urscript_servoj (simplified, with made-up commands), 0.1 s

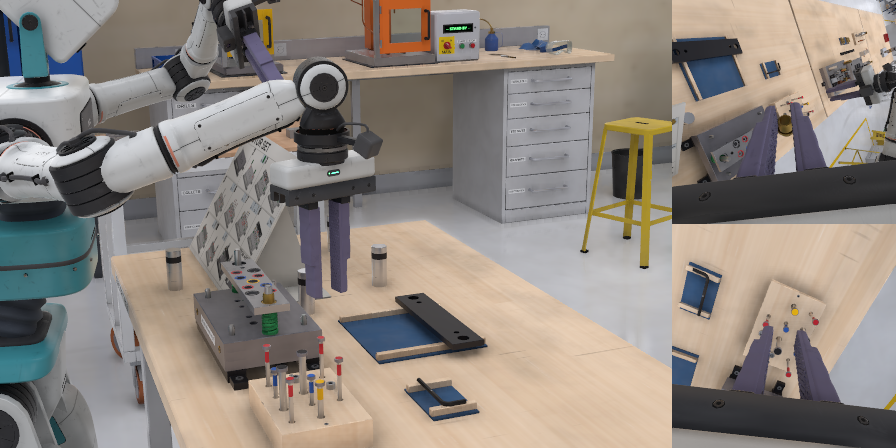R joints 102 64 -80 65 -94 110 -114, 480 -530 219, 0 0 -100, -91 -42 0, 27. L joints 96 33 -54 103 98 -73 -101, 469 -25 414, 32 -75 -58, -10 -64 76, 17. Torso joints 377. Base. Camera 320 -1742 636, 14 95 -27, 99 -15 -3
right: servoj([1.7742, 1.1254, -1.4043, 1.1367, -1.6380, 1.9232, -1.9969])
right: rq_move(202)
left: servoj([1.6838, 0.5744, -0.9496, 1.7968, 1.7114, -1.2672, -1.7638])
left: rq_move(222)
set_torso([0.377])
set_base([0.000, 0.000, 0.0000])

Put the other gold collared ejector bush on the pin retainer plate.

left: servoj([1.6969, 0.5535, -0.9433, 1.8195, 1.6934, -1.2731, -1.8754])
left: rq_move(255)
set_base([0.000, 0.000, 0.0001])
